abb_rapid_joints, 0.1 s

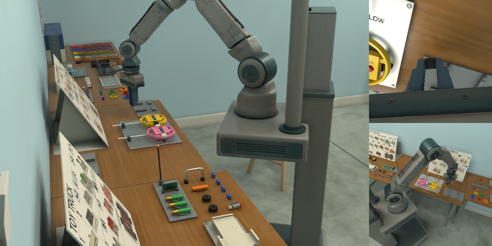R joints 19 37 15 103 -13 42 -51, 570 -65 69, 1 1 -100, 80 -59 0, 17. Torso joints 471. Base. Camera -94 1601 674, 24 -90 -37, -97 -25 -3
MoveAbsJ [19.0,36.5,15.2,102.7,-12.6,42.2,-50.9], vmax, fine, tool0;
g_MoveTo 16.8;
Set_torso [471.1];
Set_base [0.0,0.0,0.0];

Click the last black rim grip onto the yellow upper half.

MoveAbsJ [22.5,34.6,20.2,107.8,-16.6,40.4,-65.4], vmax, fine, tool0;
g_MoveTo 7.1;
